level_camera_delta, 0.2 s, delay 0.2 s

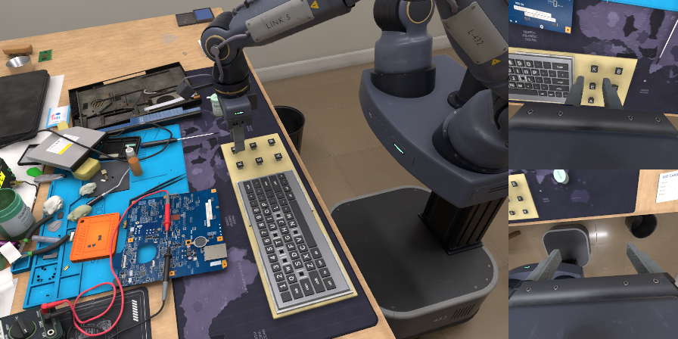R -6 291 968, 0 100 0, -26 0 97, 110. L -64 504 619, 0 100 0, -26 0 97, 30. Base. Camera 596, -4 69 72, 100 6 0

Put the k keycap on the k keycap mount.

R500500500500500500500 L499526501500500500500 B500500500
